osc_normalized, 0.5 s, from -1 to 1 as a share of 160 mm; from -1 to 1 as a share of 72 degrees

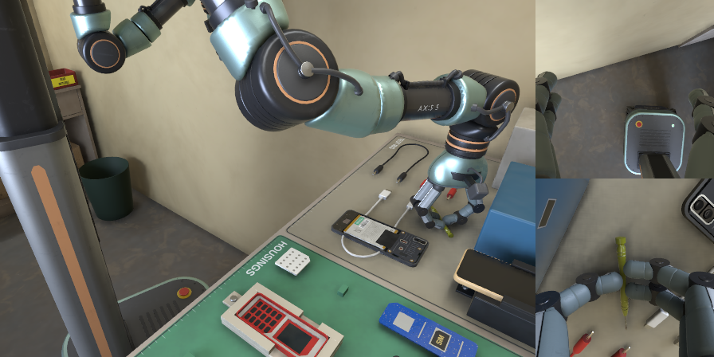R 467 -474 0, 0 0 -100, -84 55 0, 1, tips 0 -11 130, 12 7 131, -12 7 131. L 440 242 161, 37 0 -93, 0 -100 0, 126, tips 0 75 145, 12 -74 147, -12 -74 147. Base. Camera -73 -733 398, 47 72 -51, 84 -54 0

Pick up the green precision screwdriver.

[0.000, 0.000, 0.000, 0.000, 0.000, 0.000, 1.00, 0.000, 0.021, -0.013, 0.000, 0.002, -0.009, 0.000, -0.014, -0.007, 0.000, 0.000, 0.000, 0.000, 0.000, 0.000, -1.00, 0.000, 0.000, 0.000, 0.000, 0.000, 0.000, 0.000, 0.000, 0.000, 0.000, 0.000, 0.000]
